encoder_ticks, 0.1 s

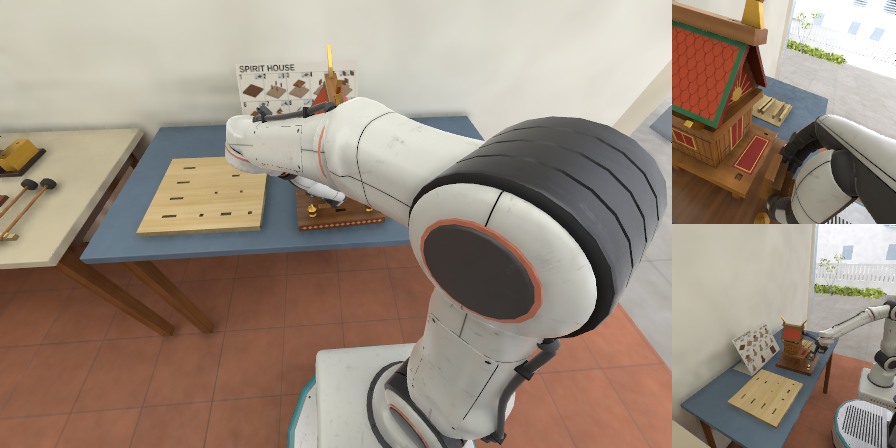R joints -36 4 113 -69 89 119, 540 143 109, 35 4 -94, 8 -100 -1, 39, tips 21 36 176, 33 97 178, 9 97 178, -14 61 79, -31 59 72. Torso joints 354. Base. Head -4 51. Camera 17 152 615, 63 -4 -78, -7 -100 0
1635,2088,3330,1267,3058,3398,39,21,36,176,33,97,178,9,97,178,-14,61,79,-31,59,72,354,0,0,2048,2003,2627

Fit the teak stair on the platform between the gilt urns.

1686,2089,3372,1266,2988,3425,25,22,49,173,33,91,177,8,90,176,-14,62,79,-30,59,72,354,0,0,2048,2003,2627
